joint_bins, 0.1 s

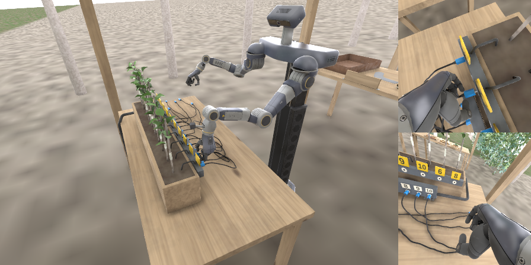R joints 97 63 -64 84 76 -73 1, 423 -544 220, 10 28 -96, 94 -35 0, 16, tips 17 25 106, 17 69 107, 7 44 74, -10 40 66, -21 39 60. L joints 3 61 -8 43 1 -91 106, 696 203 149, 33 -50 -80, 6 -84 54, 11, tips 16 -29 106, 17 -66 107, 7 -44 67, -10 -42 59, -22 -40 53. Torso joints 686. Base. Camera 1003 1019 854, -30 -78 -55, -92 39 -5

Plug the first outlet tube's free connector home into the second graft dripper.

128 128 128 128 128 128 128 42 128 128 128 128 128 128 128 128 128 128 128 128 128 128 128 128 128 129 129 128 125 130 30 129 128 128 128 128 128 128 129 129 128 128 130 128 128 128 128 128 128 128
